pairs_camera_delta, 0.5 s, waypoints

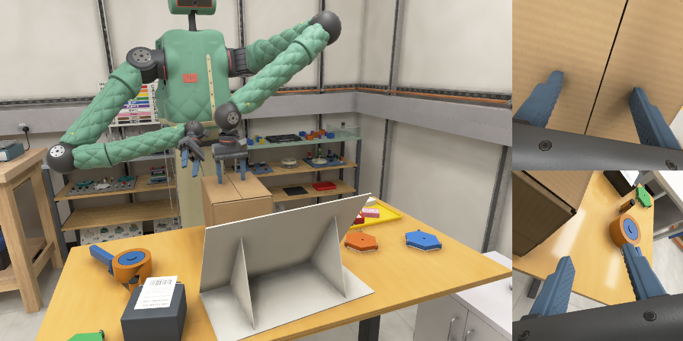R -245 -4 1210, 5 76 -65, -49 -55 -68, 51. L -83 27 1110, 4 95 29, -95 12 -29, 69. Base. Camera 570, -3 -95 -30

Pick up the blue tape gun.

R: position x=-81 y=+51 z=-94 rotation rx=+22.9 ry=+3.0 rz=-1.0 grip=+17 | L: position x=+1 y=+5 z=+2 rotation rx=+0.2 ry=+0.1 rz=+0.0 grip=+1 | base forward=+0 left=+0 turn_left=+0.0
